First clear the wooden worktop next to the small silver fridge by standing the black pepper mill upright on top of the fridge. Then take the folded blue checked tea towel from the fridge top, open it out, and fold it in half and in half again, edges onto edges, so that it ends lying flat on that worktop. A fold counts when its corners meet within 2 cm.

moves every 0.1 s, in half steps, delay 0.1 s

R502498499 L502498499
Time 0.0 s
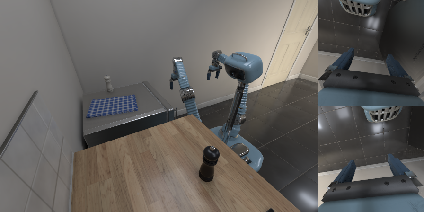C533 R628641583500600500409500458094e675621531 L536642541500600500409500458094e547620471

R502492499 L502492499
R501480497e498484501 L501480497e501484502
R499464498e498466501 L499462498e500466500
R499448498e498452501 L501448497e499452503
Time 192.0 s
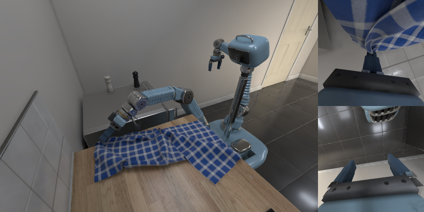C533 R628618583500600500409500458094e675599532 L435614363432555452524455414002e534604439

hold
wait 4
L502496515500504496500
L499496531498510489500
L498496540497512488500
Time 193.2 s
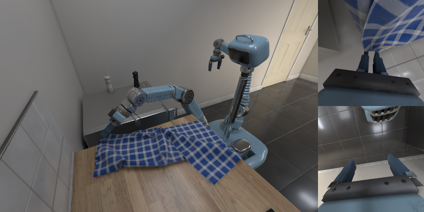C533 R628619583500600500409500458094e675599532 L434614370433560456514453413018e535604440

L502490503
L501486502
L504480502
L509470504
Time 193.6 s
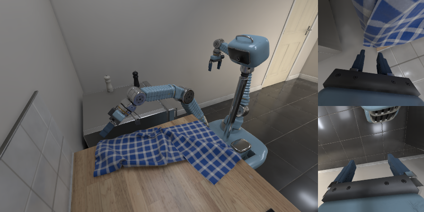C533 R628619583500600500409500458094e675599532 L433613372433560456514452413036e535604440

L519462505501498502503
L530458499507494505500
L535460493515488510505
L535468484521482513500
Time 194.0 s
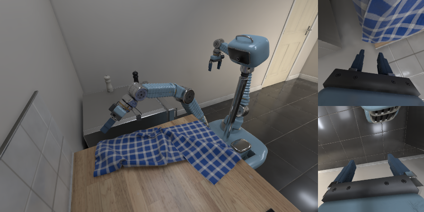C533 R628619583500600500409500458094e675599532 L436608372433560456516454413039e536603440

L535478480524478514505
L533482476527478514500
L533482476528478516505
L533484476525478515500
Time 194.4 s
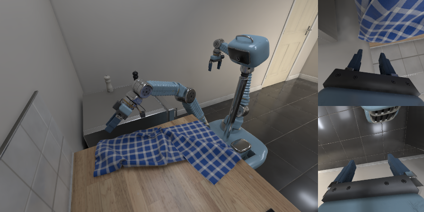C533 R628619583500600500409500458094e675599532 L442603369433560457531470410050e538602439

L533484476525476515504
L532484479524478514500
L527484479521480513500
L521488485518486511500
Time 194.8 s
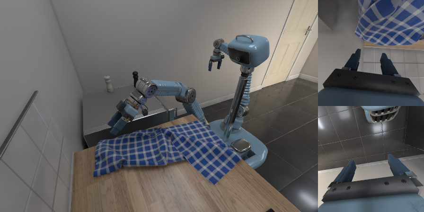C533 R628619583500600500409500458094e675599532 L448601365434561457547489412059e538602438

L516492488511490507500
L510494494
L505496497501498502500
hold
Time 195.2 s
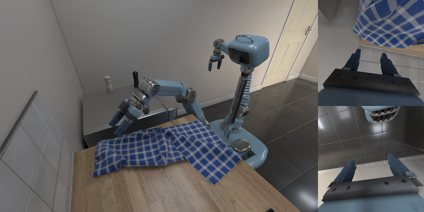C533 R628619583500600500409500458094e675599532 L451600363434561457554499416059e538603438

hold
hold
L519498496503498498503
L537500492504498495507
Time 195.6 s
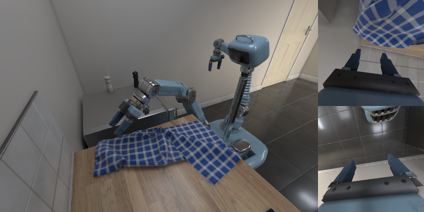C533 R628619583500600500409500458094e675599532 L451600363434561457554499416061e538603438

L562502487507496492500
L580504486507494489504
L596506482509492488500
L605508481510492485503
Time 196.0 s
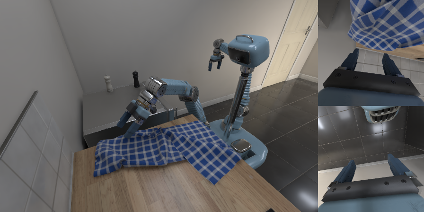C533 R628619583500600500409500458094e675599532 L463601360439567458556500417070e543601438

L600508481510494485500
L589506486511494487500
L569504488508494491500
L548502491505496493500
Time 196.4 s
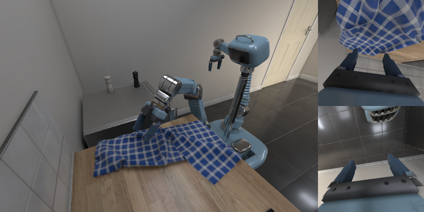C533 R628619583500600500409500458094e675599532 L482603357447575460560500420073e550598439

L525502495
hold
hold
L502496499
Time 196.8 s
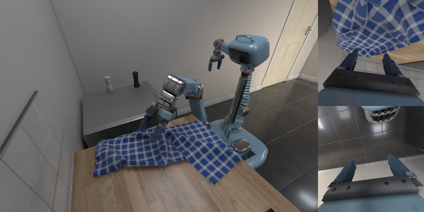C533 R628619583500600500409500458094e675599532 L485603356449576460561500421073e550598439

hold
hold
L493514492
L484532484
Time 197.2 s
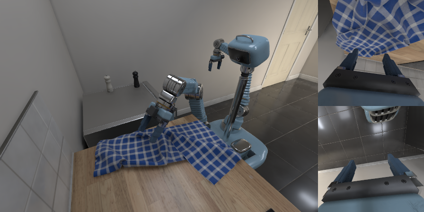C533 R628619583500600500409500458094e675599532 L485603356449576460561500421073e550598439

L474554476498500501500
L472564475
L480560482499500503500
L490544490
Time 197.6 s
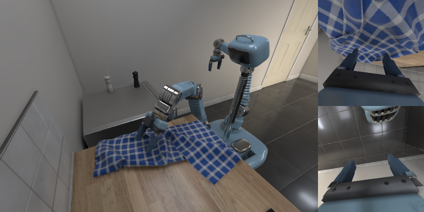C533 R628619583500600500409500458094e675599532 L480614352448576460561499421073e549598439

L498522497
L498506497498498501500
L488502486497496502500
L472502475494492506500
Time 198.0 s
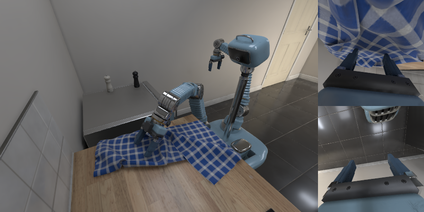C533 R628619583500600500409500458094e675599532 L479618351448575459561500421073e550598440

L458502464492488509500
L453502458490484510500
L451502455488484511500
L450500453488484511500
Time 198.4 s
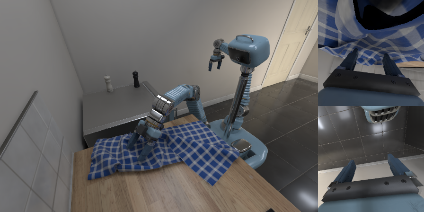C533 R628619583500600500409500458094e675599532 L472618345447569451567500426073e545600438

L450500453488484511500
L451500455488484511500
L455500459490486510500
L464500465491490508500
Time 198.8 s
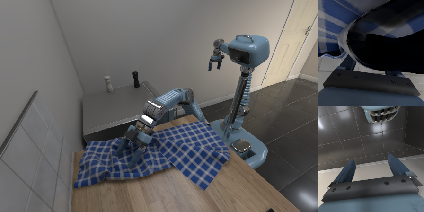C533 R628619583500600500409500458094e675599532 L461617336447560440575500434073e534606435

L477502476493494504500
L490500490
L502490499
L506478506
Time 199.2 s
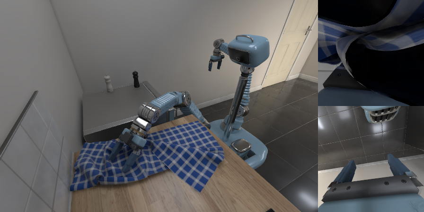C533 R628619583500600500409500458094e675599532 L458617333448557437577500436073e531608434

L512462509
L513452511
L512456509
L512466509501500502497
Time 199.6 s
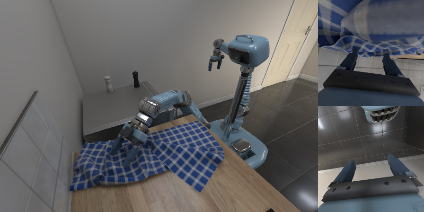C533 R628618583500600500409500458094e675599532 L460611335448557437577499436073e532607434

L521476509502498499500
L537476508502494499492
L558472513505492497500
L576466516507490496490
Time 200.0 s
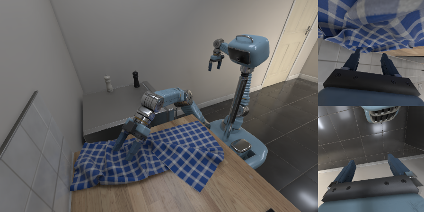C533 R628618583500600500409500458094e675599532 L465607337450558436579500438062e534606434

L590460520509488495500
L595458521509486495492
L595458521509486495500
L585464520509488495497
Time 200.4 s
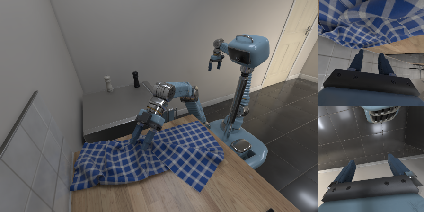C533 R628618583500600500409500458094e675599532 L481599341457563435583500445043e543601437

L565472516506492494500
L545480511504494495500
L525488504
hold
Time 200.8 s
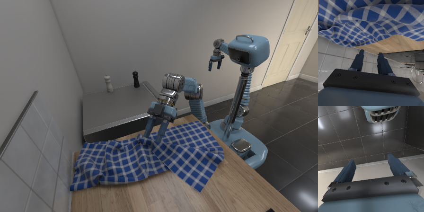C533 R628619583500600500409500458094e675599532 L493595343462566435586500449041e550598439

hold
hold
L520498498499500503500
L541502495498498504497
L569504488493498504500
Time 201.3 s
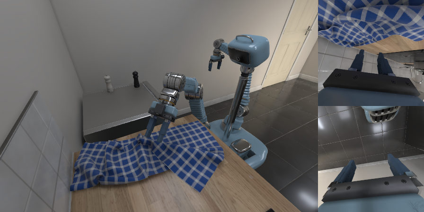C533 R628618583500600500409500458094e675599532 L494595343462566435586500449041e551597439

L586510480493498504500
L598516469495498503500
L600522458497496502500
L593528446e528500493
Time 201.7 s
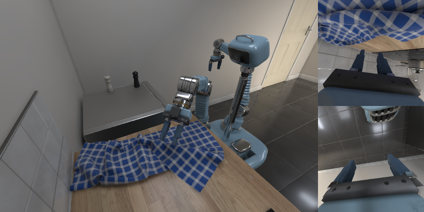C533 R628619583500600500409500458094e675599532 L509597340461563432587500450038e565594443

L587530435502496499500e514504476
L574532427503496498500
L560532428505496497500
L542526441505496497500
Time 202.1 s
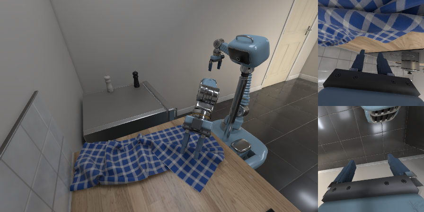C533 R628618583500600500409500458094e675599532 L526603328463563432588500452038e570594439

L529516458
L515506478
hold
hold
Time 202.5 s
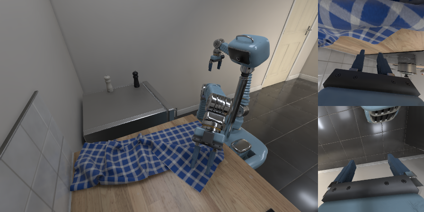C533 R628618583500600500409500458094e675599532 L532607319465565433589500454038e571597431

hold
L500498500
hold
L498498501
hold
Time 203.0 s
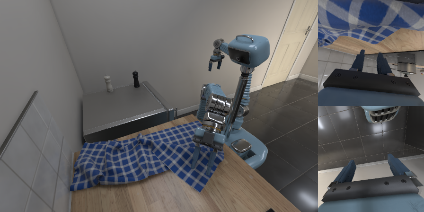C533 R628618583500600500409500458094e675599532 L532607319465565433589500454038e571597431

hold
hold
L497512490500500500497
L491526480
L488540475
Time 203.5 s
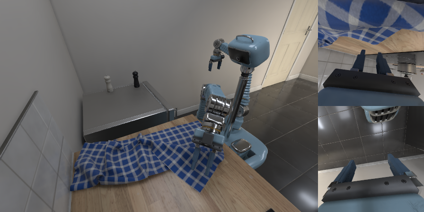C533 R628619583500600500409500458094e675599532 L531609318465565433589500454035e570597431

L490544478
L496540486
L499530494
L501516497
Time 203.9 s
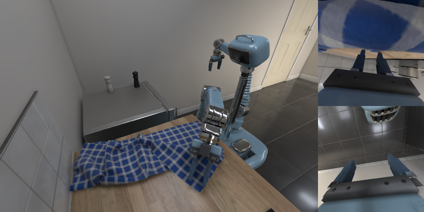C533 R628618583500600500409500458094e675599532 L529617315465565433589500454035e571597429

L500504500500500500492
L503504498502500499500
L505504497502500499490
L509504495502500499490
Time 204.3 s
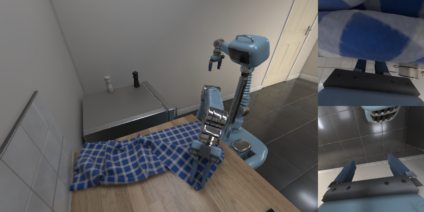C533 R628619583500600500409500458094e675599532 L530618315465565432589500454019e571597429

L509504495502500499490
L509504495
L508504493502500499495
L509504495502500499495
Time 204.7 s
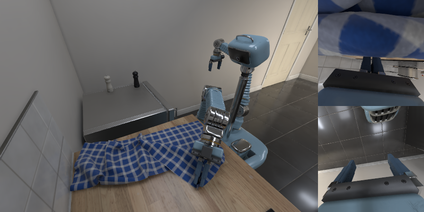C533 R628619583500600500409500458094e675599532 L531618314465565432589500454003e572598429

L509504495
hold
L506502499
L505490504496498500500
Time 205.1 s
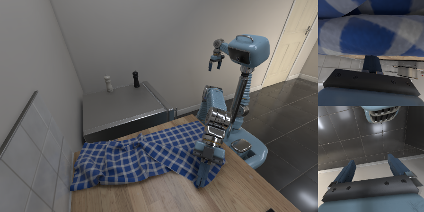C533 R628619583500600500409500458094e675599532 L532618313465565432589500454003e573598428

L503472510489496504500
L505444520478494510500
L508422530473490513500
L515406542470486513500
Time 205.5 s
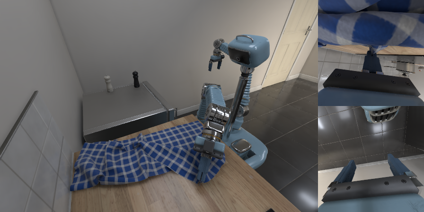C533 R628618583500600500409500458094e675599532 L532611316464556426590500456002e572596433

L519398553472484512500
L527400567475482510500
L528408581480482509500
L528424592485482506500
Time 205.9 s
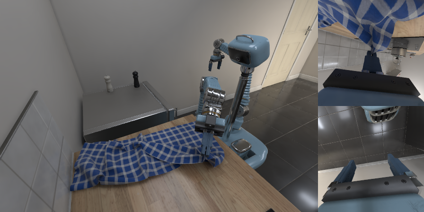C533 R628618583500600500409500458094e675599531 L536593327470540413594499467002e573593449

L527440602489482504500
L526454609492480502500e503510605
L526468612494476501500e509516603
L526490612497474502500e513522603
